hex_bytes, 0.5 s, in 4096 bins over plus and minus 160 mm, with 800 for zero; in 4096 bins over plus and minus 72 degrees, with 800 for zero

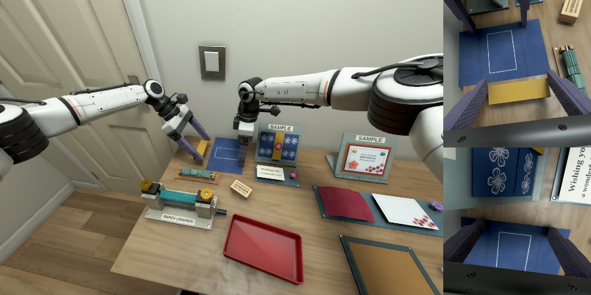R 86 434 423, 0 100 0, -19 0 -98, 110. L -71 405 422, 57 82 -10, -18 0 -98, 103. Base. Head 1 44. Camera 454, 0 69 72, 100 0 0

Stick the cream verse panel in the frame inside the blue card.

8509D271C8008007F25EC8008008008008008003C0800800800800800
